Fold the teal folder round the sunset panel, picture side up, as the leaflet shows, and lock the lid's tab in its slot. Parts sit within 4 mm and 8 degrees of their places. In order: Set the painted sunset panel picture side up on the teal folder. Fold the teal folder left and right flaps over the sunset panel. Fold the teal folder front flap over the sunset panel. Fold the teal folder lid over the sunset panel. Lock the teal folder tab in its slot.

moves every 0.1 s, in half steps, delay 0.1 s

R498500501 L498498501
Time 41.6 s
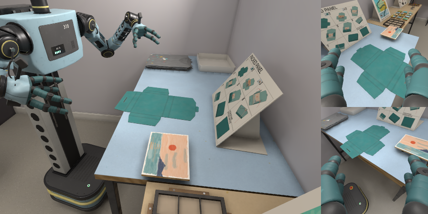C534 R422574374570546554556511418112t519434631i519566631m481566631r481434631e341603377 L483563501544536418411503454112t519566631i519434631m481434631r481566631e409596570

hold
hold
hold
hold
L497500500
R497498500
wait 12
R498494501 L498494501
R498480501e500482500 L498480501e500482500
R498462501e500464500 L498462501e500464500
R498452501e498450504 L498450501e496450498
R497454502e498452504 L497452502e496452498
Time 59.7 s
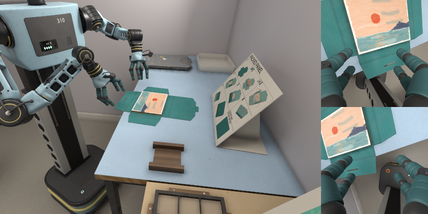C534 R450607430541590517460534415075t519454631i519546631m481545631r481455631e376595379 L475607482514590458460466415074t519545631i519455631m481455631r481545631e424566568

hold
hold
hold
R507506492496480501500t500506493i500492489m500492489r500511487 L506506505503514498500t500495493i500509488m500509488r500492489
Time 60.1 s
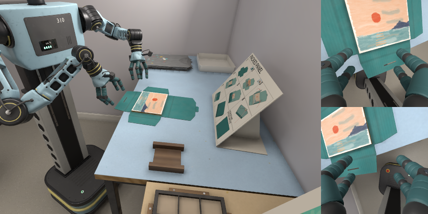C534 R449607431542589516460534415075t519454631i519546631m481545631r481455631e376595379 L474607483514589457460466415074t519545631i519455631m481455631r481545631e423567568

R515512486490460500500t500513484i500487484m500487484r500517482 L514512512508530494500t500487485i500514484m500514484r500487485
R526520478484438502500t500516482i500484482m500485482r500515483 L523520520514546492500t500484483i500515483m500515483r500484483
R535524474481426502500t500510489i500491491m500491491r500506493 L528524521517556490500t500490489i500508492m500508492r500491491
R540528470478414501500t500504499i500492497m500492497r500506498 L533528525519564488500t500497499i500507498m500507498r500492497
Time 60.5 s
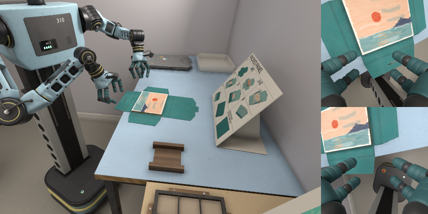C534 R452609430538590519475530408050t519467618i519534619m481533619r481469617e377593376 L476609484511590459449469420050t519533619i519467618m481467618r481534619e426565568

R543528468477408502500t500502497i500497496m500497496r500502497 L537528527519570488500t500498497i500503497m500503497r500497496
R544530465474402502500t500505497i500492497m500492497r500508496 L537530530520574487500t500495497i500508496m500508496r500492496
R545530467474398502500t500511493i500485492m500485492r500515492 L540530530522576486500t500488493i500517491m500517491r500484492
R547530465474396502500t500502499i500498498m500498498r500502498 L538532531522576486500t500499499i500501499m500501499r500499499
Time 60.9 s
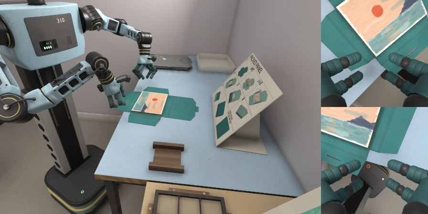C534 R458614425526594523521518404037t519473613i519526613m481526613r481474613e384587372 L482614488502594466422481441037t519527613i519474614m481474614r481526613e435559568

R547532465474398502500t500497501i500505500m500505500r500495501 L540532530522576486500t500495496i500506495m500507495r500494495
R545530467477402502500t500494502 L537530530522574486500t500506501i500490502m500490502r500509501
R542528469477406502500 L536528528520570487500
R537524473478414501500 L532526526519564488500m500492502
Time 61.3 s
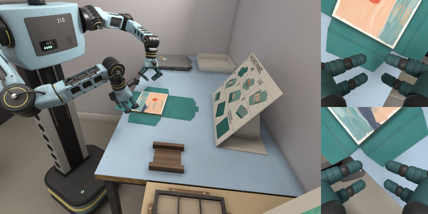C534 R466619420512597520570506428034t519474612i519525611m481525611r481476611e393579373 L488619493497597478403492477025t519522610i519481609m481481609r481520609e445550566

R532522476480422500500 L528522524517558490500
R527518480483436500500r500499500 L523518520513548490500
R520516483486448501500 L518514514511538492500
R512508489490468500500 L510508510506524495500
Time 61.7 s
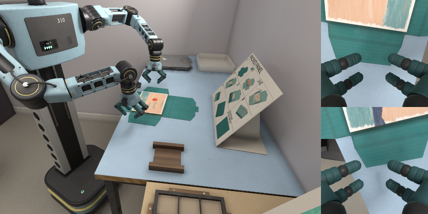C534 R472624416503599512594501465038t519473612i519527612m481527612r481473612e400573376 L494624497497599488401498510038t519527612i519473612m481473611r481527611e453540561

L504504505
R499500496499494498500
hold
hold
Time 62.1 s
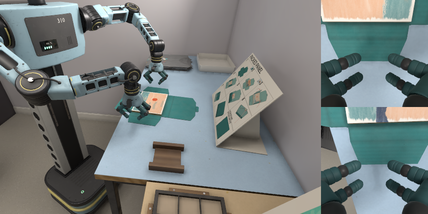C534 R474625414501600508598500479038t519473612i519527612m481527612r481473612e402571378 L495625499498600491402500520038t519527612i519473612m481473611r481527611e455537559

hold
hold
hold
L494496499
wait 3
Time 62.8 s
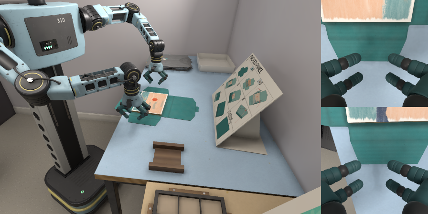C534 R474625414502600509598500479038t519473612i519527612m481527612r481473612e402571378 L495625499498600491402500520038t519527612i519473612m481473611r481527611e455537559

hold
R498516507e505498506 L494516502
R500532513 L491532504e514492489
R500544513 L491544504e521486482
R499544508 L494544502e529480471
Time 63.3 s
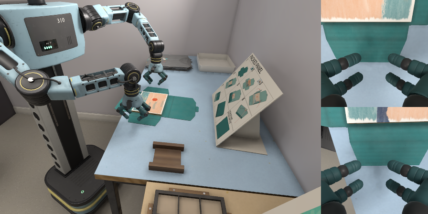C534 R474627415502600508598500479038t519473612i519527612m481527612r481473612e403571379 L495627499498600491402500520038t519527612i519473612m481473611r481527611e456537559

R498538504 L496538501e529476471
R497532500 L497530500e525478474
Le519486478
hold
